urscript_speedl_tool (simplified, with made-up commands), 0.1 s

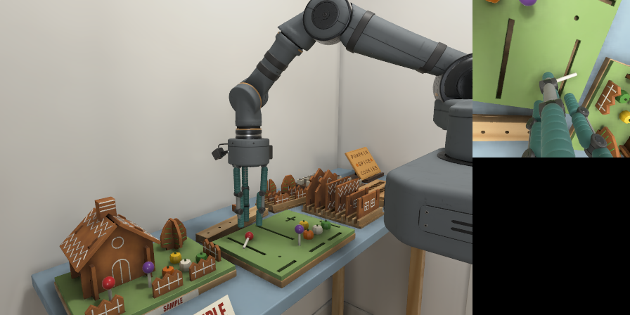R 20 301 739, -3 100 -9, 21 -8 -97, 37. Base. Camera 381, -1 19 98, 100 4 0

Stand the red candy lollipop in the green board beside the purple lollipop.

speedl(in_tool([0.006, 0.003, 0.023, 0.00, 0.00, 0.00]), a=5)
rq_move(181)
set_base([0.000, 0.000, 0.00])
